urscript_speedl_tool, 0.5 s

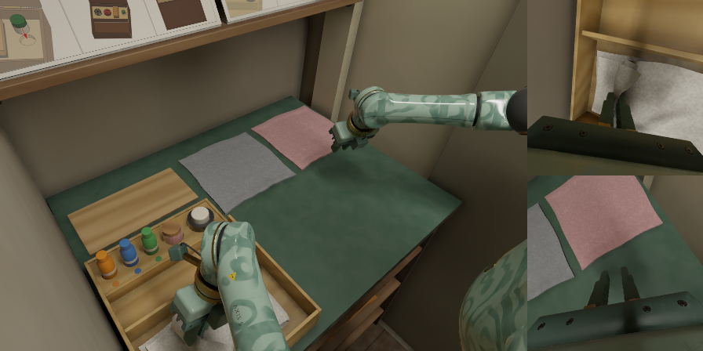R 238 600 759, -14 89 43, 94 -3 35, 22. L -97 627 248, -31 92 -25, 70 40 59, 6. Base. Camera 1495, 3 69 72, 100 -4 0

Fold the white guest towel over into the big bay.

speedl(in_tool([0.000, 0.000, 0.000, 0.00, 0.00, 0.00]), a=5) # right
rq_move(205) # right
speedl(in_tool([0.000, -0.007, 0.046, 0.19, -0.03, 0.01]), a=5) # left
rq_move(246) # left
set_base([0.000, 0.000, 0.000])
